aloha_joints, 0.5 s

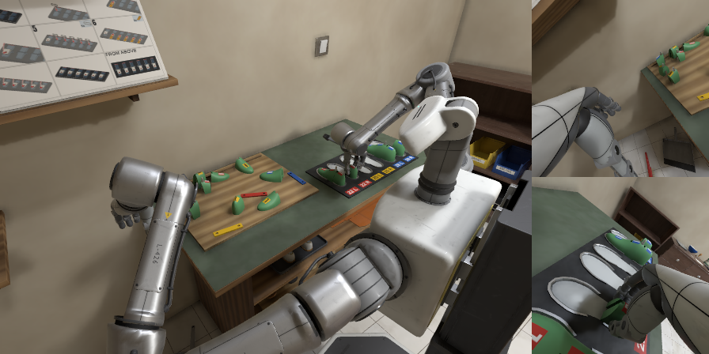R joints 104 83 -124 136 76 -90 168, 474 -438 38, 1 1 -100, -13 -99 -1, 32, tips 15 26 134, 26 75 135, 7 73 135, -12 47 60. L joints 28 79 9 129 78 -97 44, 521 429 250, 0 0 -100, -100 0 0, 104, tips 9 10 133, 25 -112 135, 7 -113 135, -11 -113 131. Torso joints 587. Base. Camera -76 597 761, 60 -58 -56, -70 -71 -3
[0.487, 1.385, 0.153, 2.255, 1.366, -1.699, 0.773, 1.00, 0.009, 0.010, 0.133, 0.025, -0.112, 0.135, 0.007, -0.113, 0.135, -0.011, -0.113, 0.131, 1.808, 1.450, -2.156, 2.368, 1.325, -1.579, 2.927, 0.31, 0.015, 0.026, 0.134, 0.026, 0.075, 0.135, 0.007, 0.073, 0.135, -0.012, 0.047, 0.060, 0.587, 0.000, 0.000, 0.000]

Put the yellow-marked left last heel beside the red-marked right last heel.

[0.489, 1.385, 0.151, 2.255, 1.366, -1.699, 0.773, 1.00, 0.009, 0.010, 0.133, 0.025, -0.112, 0.135, 0.007, -0.113, 0.135, -0.011, -0.113, 0.131, 1.957, 1.528, -2.065, 2.375, 1.489, -1.723, 2.812, 0.39, 0.014, 0.022, 0.134, 0.026, 0.079, 0.135, 0.007, 0.078, 0.135, -0.011, 0.044, 0.067, 0.587, 0.000, 0.000, 0.000]
